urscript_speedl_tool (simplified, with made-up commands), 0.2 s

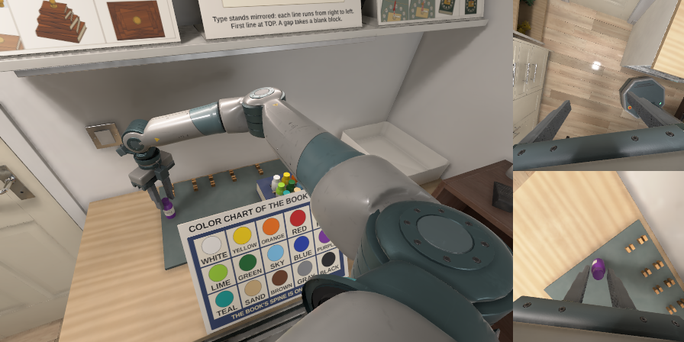R -307 598 512, 0 100 0, 42 0 91, 40. L -654 359 -200, 0 100 0, 71 0 71, 128. Base. Head -45 42. Camera 690, 0 67 74, 100 0 0

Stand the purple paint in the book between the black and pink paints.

right: speedl(in_tool([-0.001, 0.002, -0.001, -0.01, -0.01, 0.00]), a=5)
right: rq_move(255)
left: speedl(in_tool([0.000, 0.000, 0.000, 0.00, 0.00, 0.00]), a=5)
left: rq_move(0)
set_base([0.000, 0.000, 0.00])
set_head([0.00, 0.00])
